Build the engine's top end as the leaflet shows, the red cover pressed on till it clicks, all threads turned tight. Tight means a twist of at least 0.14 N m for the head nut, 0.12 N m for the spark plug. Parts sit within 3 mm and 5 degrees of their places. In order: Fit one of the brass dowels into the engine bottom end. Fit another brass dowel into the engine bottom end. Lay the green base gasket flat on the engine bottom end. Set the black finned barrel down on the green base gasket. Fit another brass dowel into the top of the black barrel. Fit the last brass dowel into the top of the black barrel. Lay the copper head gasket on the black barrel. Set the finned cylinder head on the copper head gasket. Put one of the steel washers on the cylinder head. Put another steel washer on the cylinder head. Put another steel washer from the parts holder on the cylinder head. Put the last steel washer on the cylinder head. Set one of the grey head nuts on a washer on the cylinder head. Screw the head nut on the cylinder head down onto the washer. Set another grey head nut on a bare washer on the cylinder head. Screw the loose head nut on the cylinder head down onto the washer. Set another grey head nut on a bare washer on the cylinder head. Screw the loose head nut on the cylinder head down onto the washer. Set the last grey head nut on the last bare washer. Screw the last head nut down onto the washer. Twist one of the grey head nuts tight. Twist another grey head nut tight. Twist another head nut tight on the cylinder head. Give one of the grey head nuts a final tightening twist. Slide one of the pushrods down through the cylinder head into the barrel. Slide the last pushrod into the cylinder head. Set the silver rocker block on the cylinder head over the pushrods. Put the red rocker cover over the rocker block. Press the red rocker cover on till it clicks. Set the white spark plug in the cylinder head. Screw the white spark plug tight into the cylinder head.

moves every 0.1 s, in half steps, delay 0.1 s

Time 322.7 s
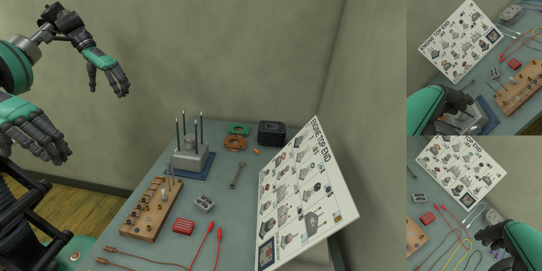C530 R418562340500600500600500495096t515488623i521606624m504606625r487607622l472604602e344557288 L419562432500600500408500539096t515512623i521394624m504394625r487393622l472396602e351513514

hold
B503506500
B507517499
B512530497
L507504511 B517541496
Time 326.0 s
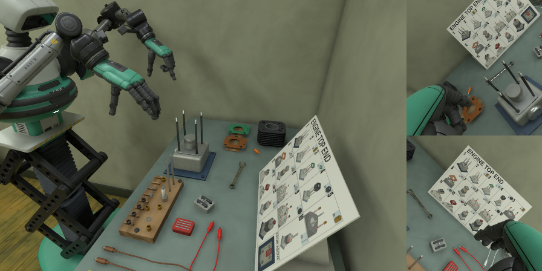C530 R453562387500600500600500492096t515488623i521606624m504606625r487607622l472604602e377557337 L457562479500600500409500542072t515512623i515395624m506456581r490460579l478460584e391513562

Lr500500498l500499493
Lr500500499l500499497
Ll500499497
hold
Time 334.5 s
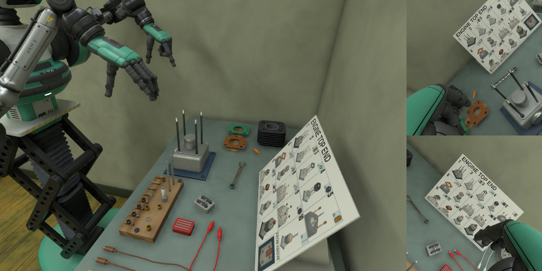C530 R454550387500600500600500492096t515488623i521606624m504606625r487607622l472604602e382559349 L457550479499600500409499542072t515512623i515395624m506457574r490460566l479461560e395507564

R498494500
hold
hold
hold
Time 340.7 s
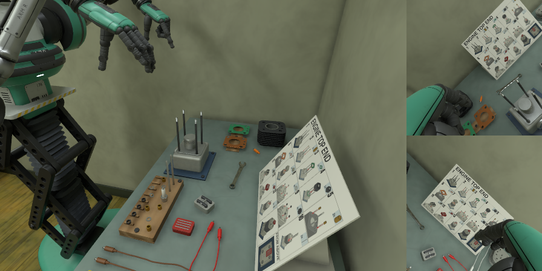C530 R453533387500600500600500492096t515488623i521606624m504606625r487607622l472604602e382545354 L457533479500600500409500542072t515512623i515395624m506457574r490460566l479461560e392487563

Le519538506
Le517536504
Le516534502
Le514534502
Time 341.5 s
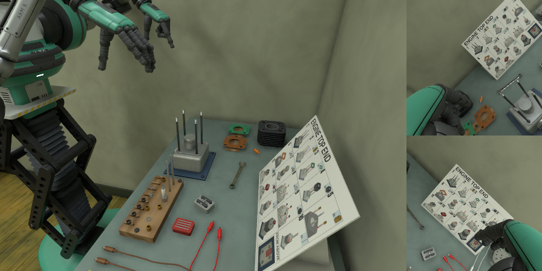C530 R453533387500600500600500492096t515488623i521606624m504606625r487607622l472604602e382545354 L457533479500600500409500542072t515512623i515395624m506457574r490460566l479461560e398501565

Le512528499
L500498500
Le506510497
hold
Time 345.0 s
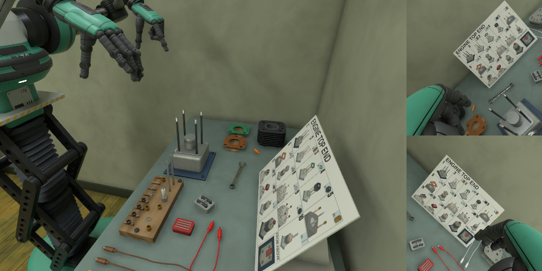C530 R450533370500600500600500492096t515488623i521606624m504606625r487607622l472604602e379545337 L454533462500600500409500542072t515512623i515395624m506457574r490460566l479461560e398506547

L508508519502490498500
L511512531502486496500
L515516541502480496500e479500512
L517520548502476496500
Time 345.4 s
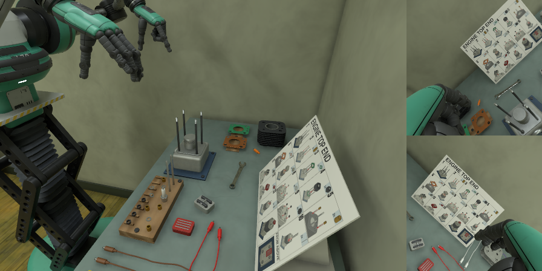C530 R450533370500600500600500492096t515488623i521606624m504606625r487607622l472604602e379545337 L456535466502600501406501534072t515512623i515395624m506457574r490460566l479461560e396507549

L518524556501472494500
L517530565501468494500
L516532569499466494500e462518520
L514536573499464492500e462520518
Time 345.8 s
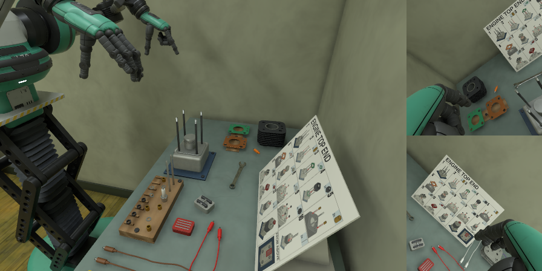C530 R450533370500600500600500492096t515488623i521606624m504606625r487607622l472604602e379545337 L460540479505600502401505513072t515512623i515395624m506457574r490460566l479461560e390510553

L512540571497462490500e462528516
L505548568495460490500
L503550560491460489500
Re500500500 L497552549487464489500e463552512
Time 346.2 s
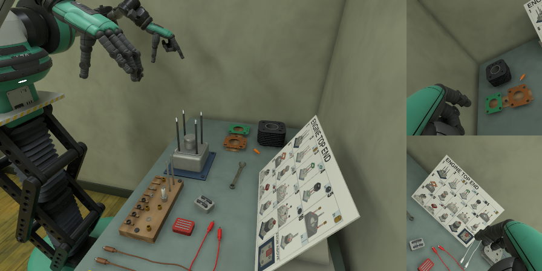C530 R450533370500600500600500492096t515488623i521606624m504606625r487607622l472604602e379545337 L463549493511599501402511485072t515512623i515395624m506457574r490460566l479461560e382516557

L494554535485466490500e465564508
L492556517480468486500e472572499
L490560499479470488500e477576494
L488560483479476490500e483578488
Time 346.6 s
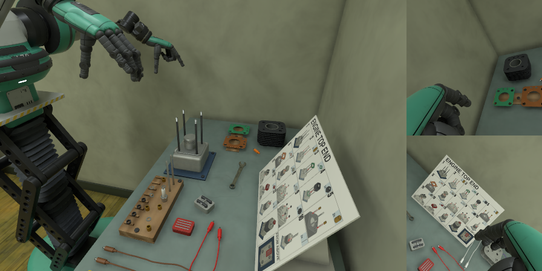C530 R450533370500600500600500492096t515488623i521606624m504606625r487607622l472604602e379545337 L462561499520598492409516461072t515512623i515395624m506457574r490460566l479461560e375528558

L486560467479484496500e492580479
L483566454482492504500e497584472
L483564437485500508500e506586461
L483560419487506509500e515584454
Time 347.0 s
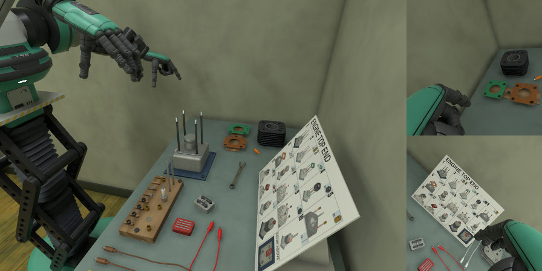C530 R450533370500600500600500492096t515488623i521606624m504606625r487607622l472604602e379545337 L459574492523595480414510450072t515512623i515395624m506457574r490460566l479461560e372545554

L481552403487512509500e522578447
L478540390487516507500e530570442
L475526380489520505500
L474514378492522503500
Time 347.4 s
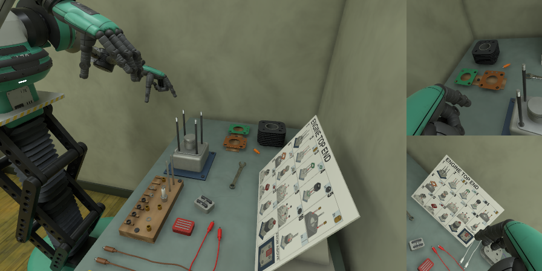C530 R450533370500600500600500492096t515488623i521606624m504606625r487607622l472604602e379546337 L454584467514594469409500459072t515512623i515395624m506457574r490460566l479461560e379564540

L472504378492524499500
L469496385494524497500e536532440
L466490393496524496500e538520445
L467486405496522496500e537514450
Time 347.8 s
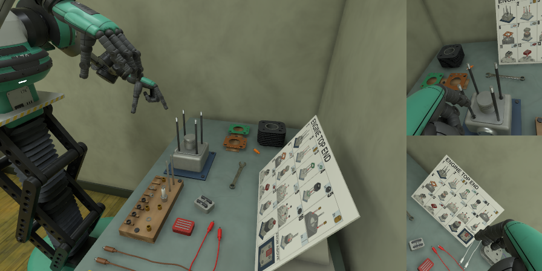C530 R450533370500600500600500492096t515488623i521606624m504606625r487607622l472604602e379545337 L449584445510593464404500473072t515512623i515395624m506457574r490460566l479461560e385571530

L469486417498520496500e531512452
L472484429497518494500e526510459
L476484442497514494500e521506468
L479490458500512496500e515504474
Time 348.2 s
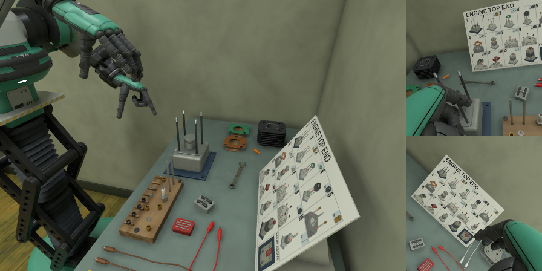C530 R450533370500600500600500492096t515488623i521606624m504606625r487607622l472604602e379545337 L442581428508592462401503486072t515512623i515395624m506457574r490460566l479461560e392573520

L485492471500508498500e510500483
L490496483e507500491
Le502500498
L500500500500502500500
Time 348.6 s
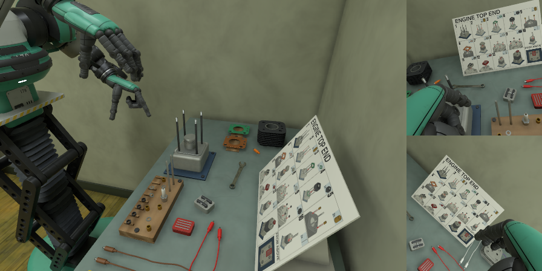C530 R450533370500600500600500492096t515488623i521606624m504606625r487607622l472604602e379545337 L439580423508592461401505491072t515512623i515395624m506457574r490460566l479461560e394574515

hold
hold
hold
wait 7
L506520497t500499500i500505501
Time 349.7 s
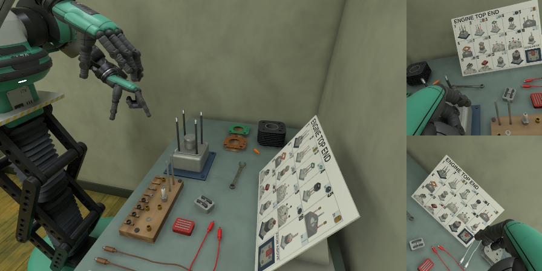C530 R450533370500600500600500492096t515488623i521606624m504606625r487607622l472604602e379545337 L440580423508592461400505491072t515512623i515395624m506457574r490460566l479461560e394574516

L516546496t500494502i500512502
L525572493t500489501i500517501
L533586490t500485501i500514501
L535596490i500512500
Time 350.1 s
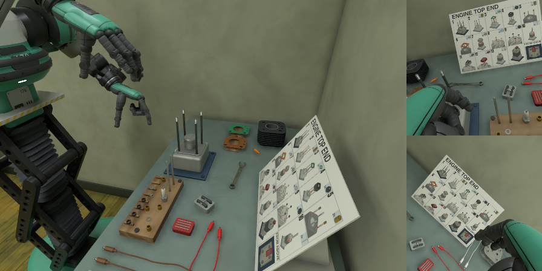C530 R450533370500600500600500492096t515488623i521606624m504606625r487607622l472604602e379545337 L443588422508592462400505492061t515507624i515406625m506457574r490460566l479461560e392575517

L535598490t500490500i500512500e488510497
L535598490498498498500t500488500i500511500e491510493
L535596490t500488500i500512500
L531586493t500490500i500512500
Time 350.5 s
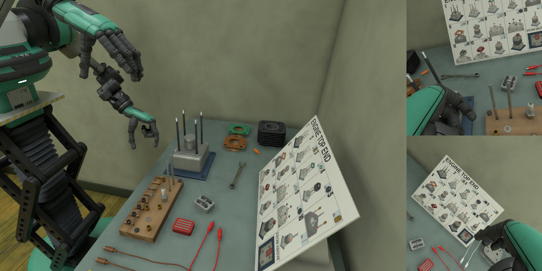C530 R450533370500600500600500492096t515488623i521606624m504606625r487607622l472604602e379545337 L450609420508592461400505491038t515492625i515422626m506457574r490460566l479461560e389577516

L527572493t500491500i500511500
L521556494t500491500i500506500
L514538496t500490500i500503500
L506520499t500496499i500507498
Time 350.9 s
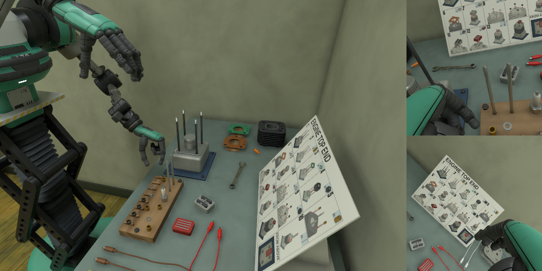C530 R450533370500600500600500492096t515488623i521606624m504606625r487607622l472604602e379545337 L456624418508592461401505491019t515480625i515434626m506457574r490460566l479461560e388579512

L502506500t502479493i504523491m500500498r500500498l500500498
Lt500496500i500499500m500499500r499500500l500501500
Lt501489497i501507498m500500499r500500499l500500499
Lt502480492i503515492m500500497r500499498l500499498
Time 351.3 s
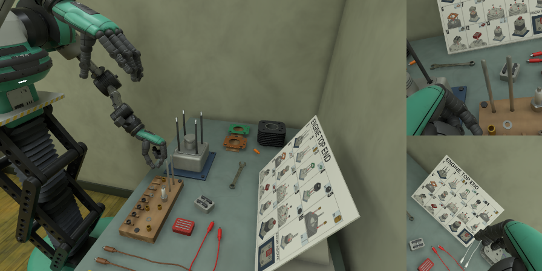C530 R450533370500600500600500492096t515488623i521606624m504606625r487607622l472604602e379545337 L457627418508592461401505491000t516464621i518449621m506457573r490460565l479461559e388580511

Lt499505502i498493502m500500501r500500501l500500501
hold
Lm500500502r500500502l500500501
Li499494501
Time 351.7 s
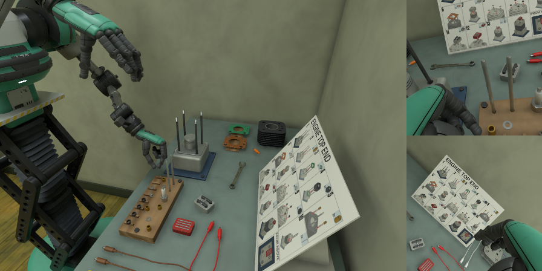C530 R450533370500600500600500492096t515488623i521606624m504606625r487607622l472604602e379545337 L457627418508592461401505491002t515466623i516442624m506457574r490460566l478461559e388580511

Ll501500500
hold
hold
hold
L511510491
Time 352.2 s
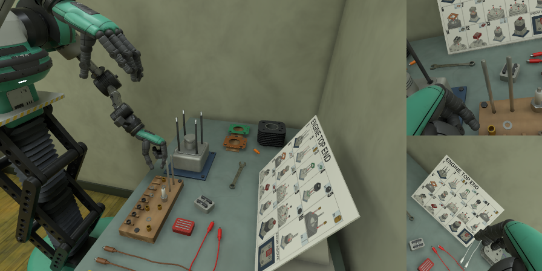C530 R450533370500600500600500492096t515488623i521606624m504606625r487607622l472604602e379545337 L457627418508592461401505491010t515471625i515436625m507456574r490460566l479461560e388580511

L522520481
L527528475502502500500
L525530475e517500468
L516530484e512500477
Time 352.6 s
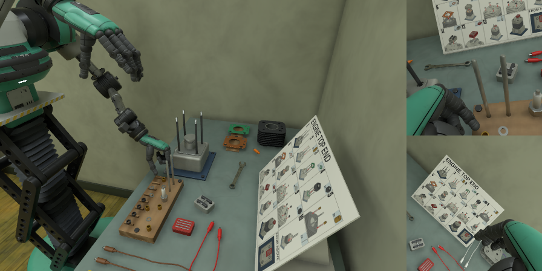C530 R450533370500600500600500492096t515488623i521606624m504606625r487607622l472604602e379545337 L462632414508592462400505492010t515471625i515436625m507457574r490460566l479461560e390580504

L506528495
L500518500
hold
hold
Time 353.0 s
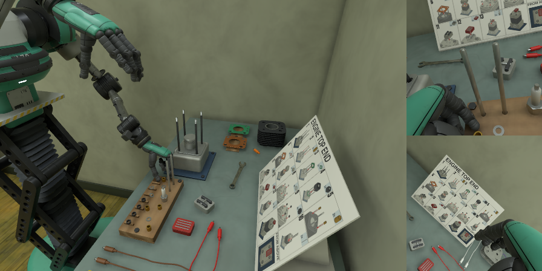C530 R450533370500600500600500492096t515488623i521606624m504606625r487607622l472604602e379545337 L463636413508592462400505492010t515471625i515436625m507457574r490460566l479461560e390581503

hold
Lt500495499i500502500
Lt500493499i500504500
Lt500494500
Lt500496500i501504500
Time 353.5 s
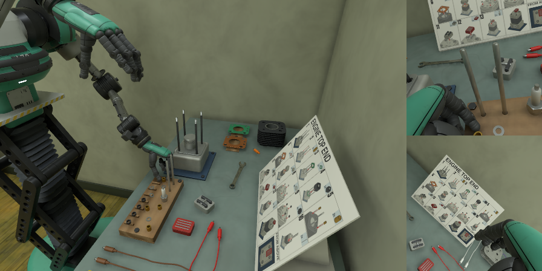C530 R450533370500600500600500492096t515488623i521606624m504606625r487607622l472604602e379545337 L463636413508592462400505492004t515466624i515438625m507457574r490460566l479461560e390581503

Lt500497500i501505500
Lt500498499i500503499
Lt501494498i501507498m500500497r500500497l500500498
Lt501492497i501507497
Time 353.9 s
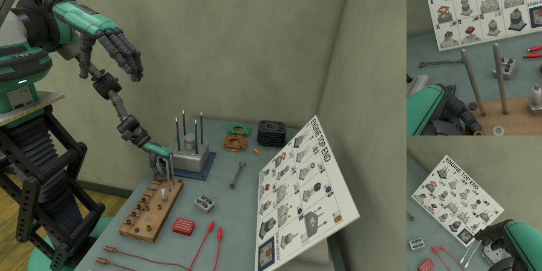C530 R450533370500600500600500492096t515488623i521606624m504606625r487607622l472604602e379545337 L463636413508592462400505492002t515465624i516440626m507457574r490460566l479461560e390581503

Lt501491497i501508497m500500497r500500497l501500497
Lm500500497r500500497l501499497
Lm500500497r500500497
Lm500500497r500500497l500500498
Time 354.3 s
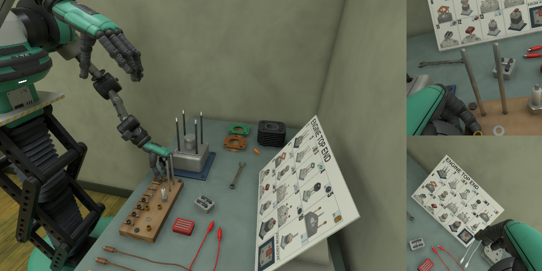C530 R450533370500600500600500492096t515488623i521606624m504606625r487607622l472604602e379545337 L463636413508592462400505492001t515464624i516441625m507456570r490460562l479460556e390581503

Lm500500497r500500497l500500498
hold
Lm500500497r500499497l500499498
hold
L500498500i501508498m500500497l500499498
hold
Lm500499498r499499499l500499499
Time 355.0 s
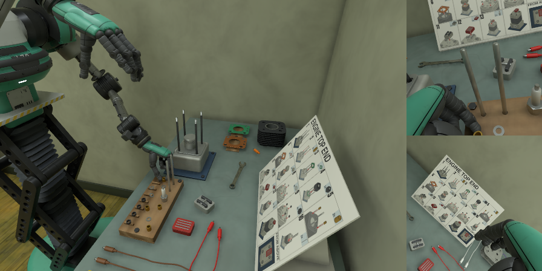C530 R450533370500600500600500492096t515488623i521606624m504606625r487607622l472604602e379545337 L463636413508592462400505492001t515464624i516441625m507456565r490459557l479459552e390581503

hold
hold
L496476504500496500500r500499499
L493452511500492500500
